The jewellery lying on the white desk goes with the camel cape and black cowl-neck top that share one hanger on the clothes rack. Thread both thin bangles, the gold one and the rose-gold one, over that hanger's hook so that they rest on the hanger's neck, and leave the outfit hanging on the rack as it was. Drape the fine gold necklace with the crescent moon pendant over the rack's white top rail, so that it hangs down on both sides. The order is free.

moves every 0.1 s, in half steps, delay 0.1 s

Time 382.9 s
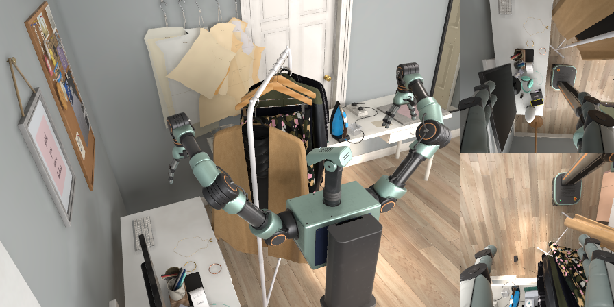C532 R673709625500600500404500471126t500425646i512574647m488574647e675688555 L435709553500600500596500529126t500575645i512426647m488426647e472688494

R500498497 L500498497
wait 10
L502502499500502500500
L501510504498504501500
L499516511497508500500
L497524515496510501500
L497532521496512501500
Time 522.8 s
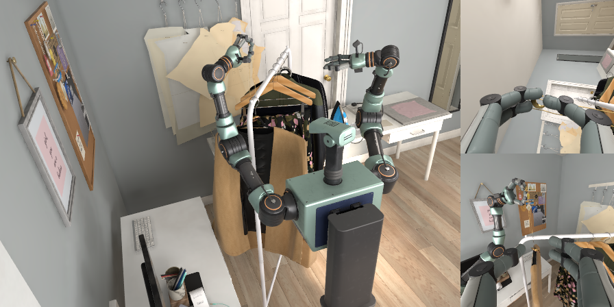C532 R587632620406515532532499595036t500473645i512526647m488526647e636700620 L510606634569476568517597517007t500517629i512499630m488486632e482697577

L501512496
L501512496
L501516496
L501518496
L499522494
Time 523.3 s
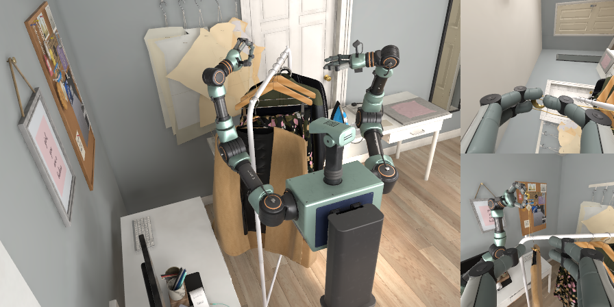C532 R587632620406515532532499595036t500473645i512526647m488526647e636700620 L510610634569476568517597517007t500517629i512499630m488486632e481701578

L498524492
L498524492
L498524492
L500526493500502500500
L500528493
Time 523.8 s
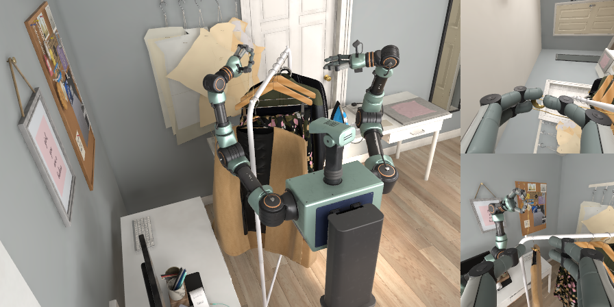C532 R587632620406515532532499595036t500473645i512526647m488526647e636700620 L510617633569476569517597517007t500517629i512499630m488486632e479708580

L500526493
L498526492
L498522492
L498518492
L499514494
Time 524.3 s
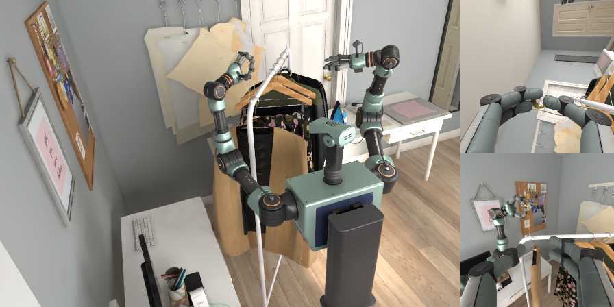C532 R587632620406515532532499595036t500473645i512526647m488526647e636700620 L510624632569476568517597517007t500517629i512499630m488486632e476716580

L501508496
hold
hold
hold
hold
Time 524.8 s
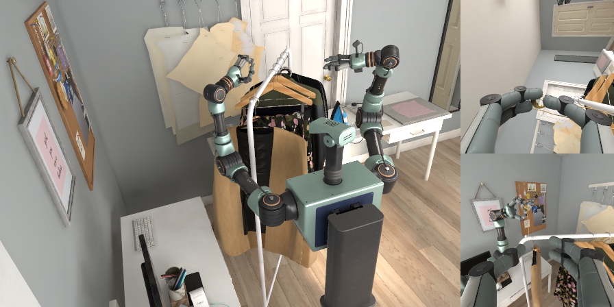C532 R587632620406515532532499595036t500473645i512526647m488526647e636700620 L509626632569476568517597517007t500517629i512499630m488486632e476718580

hold
hold
hold
L500500493
L498502489
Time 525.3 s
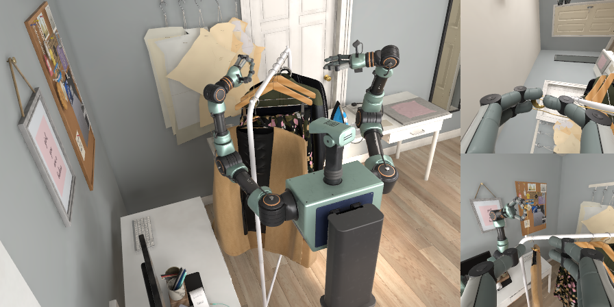C532 R587632620406515532532499595036t500473645i512526647m488526647e636700620 L509626632569476568517597517007t500517629i512499630m488486632e476718580

L495506482499502502500
L494510477
L489514470498504503500
L488516465
L486520461498506503500
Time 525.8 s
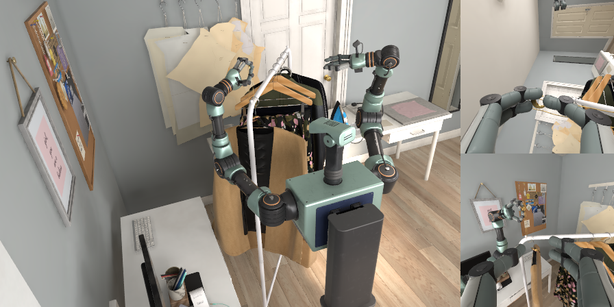C532 R587632620406515532532499595036t500473645i512526647m488526647e636700620 L508629627571478567516597516007t500517629i512499630m488486632e472720579

L485524458498508503500
L485526458497508505500
L485532458497508505500
L487536459497510505500
L486540461495512507500
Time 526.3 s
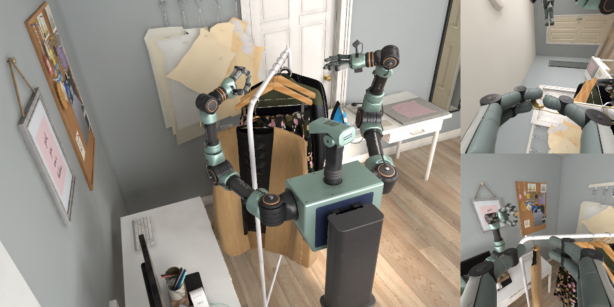C532 R587632620406515532532499595036t500473645i512526647m488526647e636700620 L504636617575482563514598512007t500517629i512499630m488486632e464725573

L487544462495514507500
L486548464495514507500
L487552466495514507500
L487552469495514507500
L491556472494516508500t500496499i500501500m500506497
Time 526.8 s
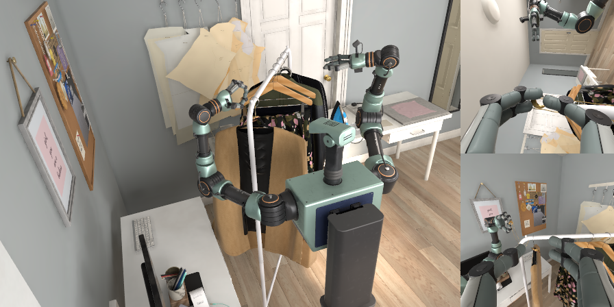C532 R587632620406515532532499595036t500473645i512526647m488526647e636700620 L500648608583488555510599507007t500517629i512499630m488486632e454733564

L491558474496516509500i500501499
L492560480497516508500t500496498
L494560484495516507500t500497499
L495562487495516507500
L496564488498514506500i500500501
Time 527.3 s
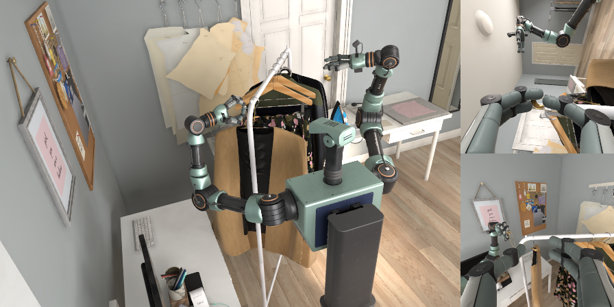C532 R587632620406515532532499595036t500473645i512526647m488526647e636700620 L498664603590496544504600502006t500516630i512500629m488486633e448742553

L497564491499512504500
L498566492499512504500
L500564493498510503500
L499566494499508502500
L501566496499508502500
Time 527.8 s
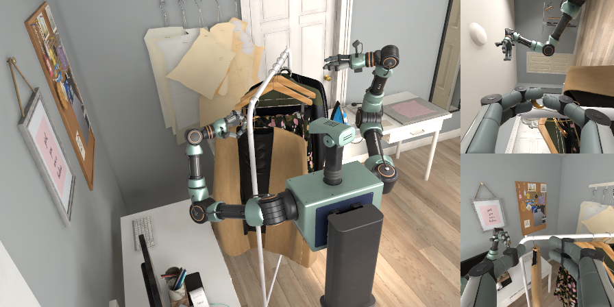C532 R587632620406515532532499595036t500473645i512526647m488526647e636700620 L497682601594500534500600500006t500516630i512500630m488486633e445752543

L501566498499508502500
L501566498499508502500
L501564498502506501500
L501556498502504501500
L503552499500504500500
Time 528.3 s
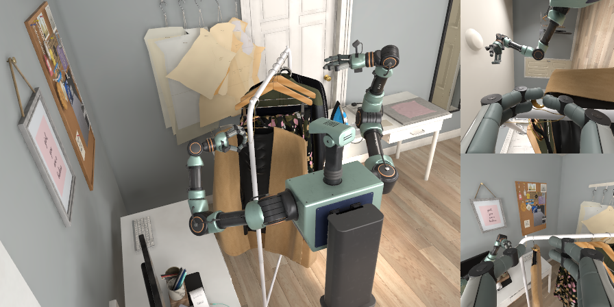C532 R587632620406515532532499595036t500473645i512526647m488526647e636700620 L497700600596500527500600500006t500516630i512500630m488486633e445760533

L503548499
L504544501499502502500
L503538502
L503536502
L503534502
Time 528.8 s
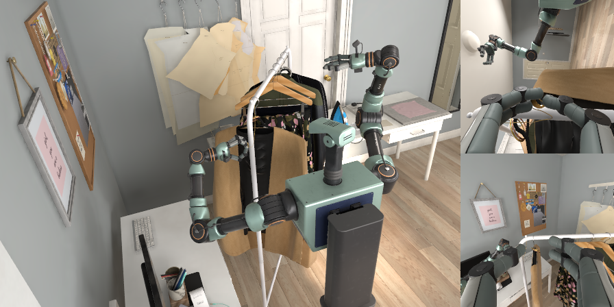C532 R587632620406515532532499595036t500473645i512526647m488526647e636700620 L497712601597500525500600500006t500516630i512500630m488486633e445765527

L503534502
L503532502
L504528501
L504522501
L504518501
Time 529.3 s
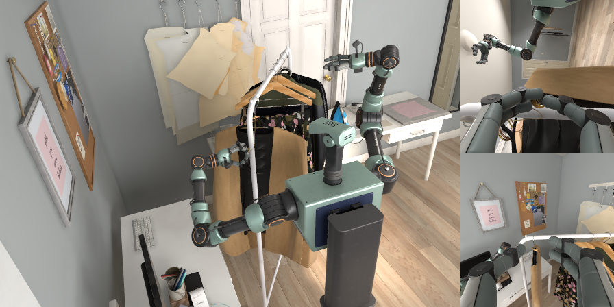C532 R587632620406515532532499595036t500473645i512526647m488526647e636700620 L497722603597500525500600500006t500516630i512500630m488486633e447770524

L503512499
L501506498
L501502498
hold
hold
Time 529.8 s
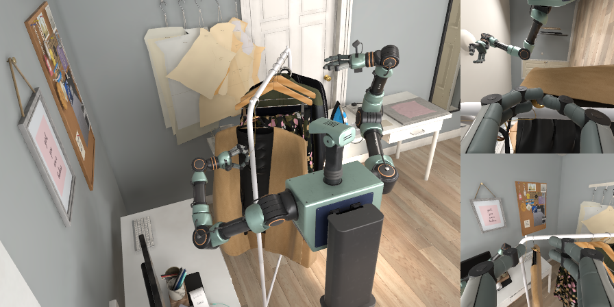C532 R587632620406515532532499595036t500473645i512526647m488526647e636700620 L497725603597501525500600499006t500516630i512500630m488486633e448771524

hold
hold
hold
L504498498
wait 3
L502500497
L501502498
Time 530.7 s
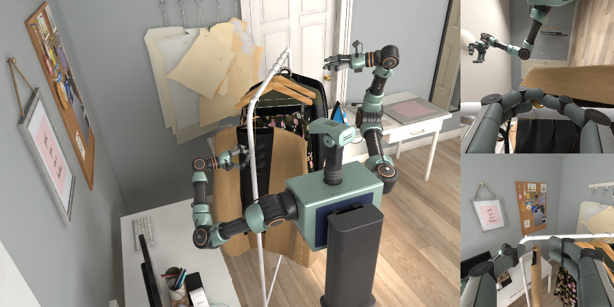C532 R587632620406515532532499595036t500473645i512526647m488526647e636700620 L498724603597501525500600499006t500516630i512500630m488486633e448771524

L503506499
L503510499
L504514501
L503516502
L503518502
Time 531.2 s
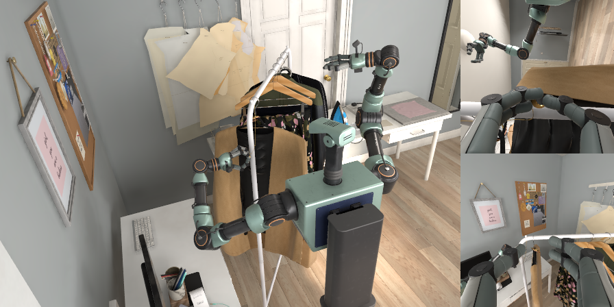C532 R587632620406515532532499595036t500473645i512526647m488526647e636700620 L498727604597500525500600500006t500516630i512500630m488486633e449772524

L502518501
L503516499
L503512499
L503508499
L503504499
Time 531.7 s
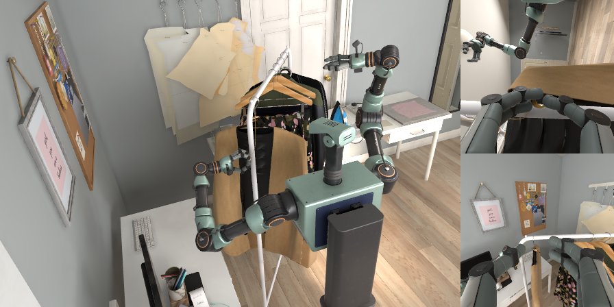C532 R587632620406515532532499595036t500473645i512526646m488526647e636700620 L498732605597500525500600500006t500516630i512500630m488486633e450774524

hold
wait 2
Lt500498499m500503499
Lt500500499m500501500
Lt500502500i500498500m500498500
Lt500503500i500497500m500497500
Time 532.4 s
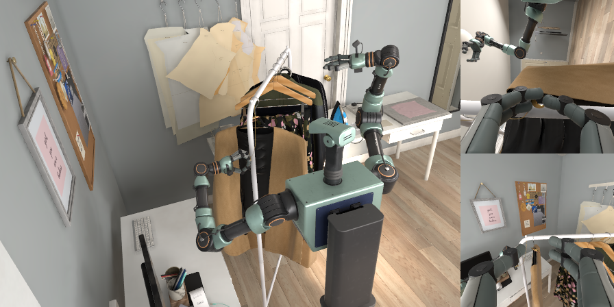C532 R587632620406515532532499595036t500473645i512526647m488526647e636700620 L498732605597501525500600499006t500516630i512500630m488486633e451775524

Lt500505500i500495500m500495499
Lt500507500i500487500m500492499
Li500482500m500494498
Lt500502500m500497499
Lt500499500
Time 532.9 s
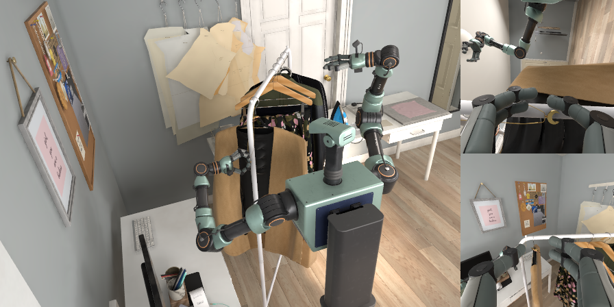C532 R587632620406515532532499595036t500473645i512526647m488526647e636700620 L498732605597501525500600499022t500523630i512489630m488479632e450775524

hold
hold
hold
hold
hold
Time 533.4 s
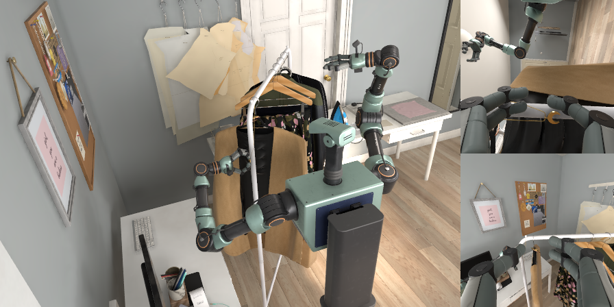C532 R587632620406515532532499595036t500473645i512526647m488526647e636700620 L498732605597501525500600499026t500522630i512480630m488478631e450775524

hold
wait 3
L501500496
L498500496
L495500494
L492500490
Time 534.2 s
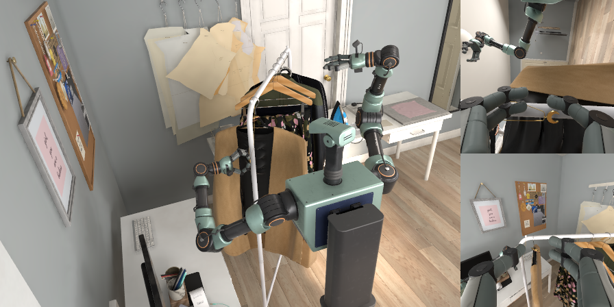C532 R587632620406515532532499595036t500473645i512526647m488526647e636700620 L498733605597501525500600499026t500522630i512480630m488478631e450775523

L491500489
L486500488
L485502487
L485502487
L485502487
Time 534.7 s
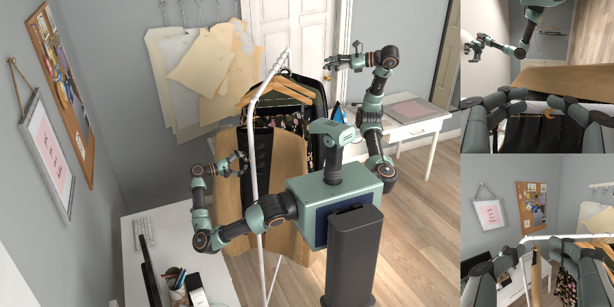C532 R587632620406515532532499595036t500473645i512526646m488526647e636700620 L494733603597501526499600499026t500522630i512480630m488478631e448772519

L483502486
L486502485
L489502488
L492502490
L496500492
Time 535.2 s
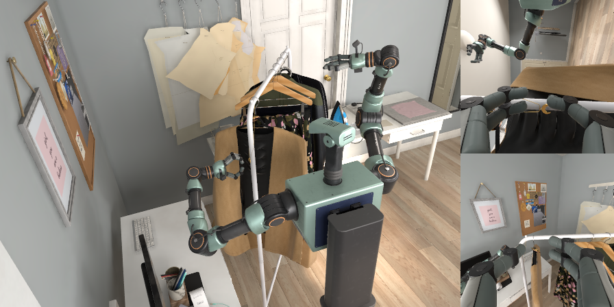C532 R587632620406515532532499595036t500473645i512526647m488526647e636700620 L490734600597501526499600499026t500522630i512480630m488478631e445768514

L497498493
hold
hold
hold
L495498497
L483496496
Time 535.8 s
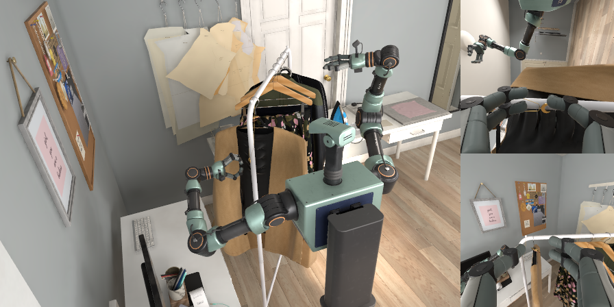C532 R587632620406515532532499595036t500473645i512526647m488526647e636700620 L489734599597501525500600499026t500522630i512480630m488478631e444766512

L470494494
L457492492
L444490490
L435488489
L435490489
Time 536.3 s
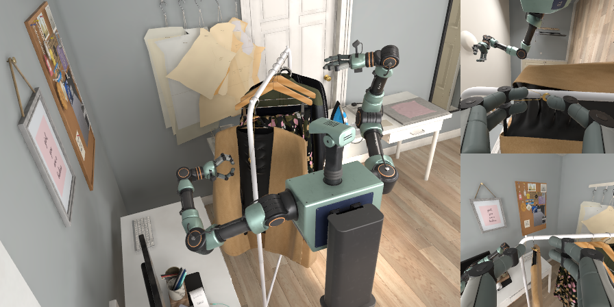C532 R587632620406515532532499595036t500473645i512526647m488526647e636700620 L478733598597501525500600499026t500522630i512480630m488478631e442763512

L435490489
L441490491
L450490492
L466492493
L480494494
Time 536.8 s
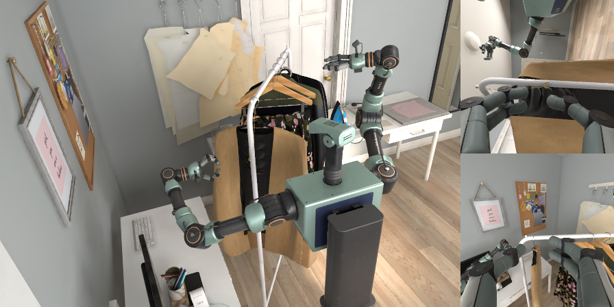C532 R587632620406515532532499595036t500473645i512526647m488526647e636700620 L462731596597501526500600499026t500522630i512480630m488478631e441760516

L493496495
hold
hold
hold
hold
